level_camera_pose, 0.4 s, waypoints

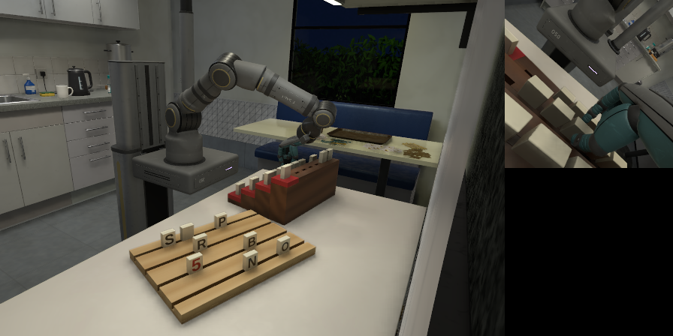R 126 331 1005, -1 100 4, -74 -4 67, 10, tips 12 23 105, 13 56 106, 6 36 58. Base. Camera 1274, 1 32 95, 100 -4 0
R531583501499600504426496567010t500500500i500500500m500500500 B500500500

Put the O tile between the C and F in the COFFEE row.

R531575501499600504428496569011t500499500m500499503
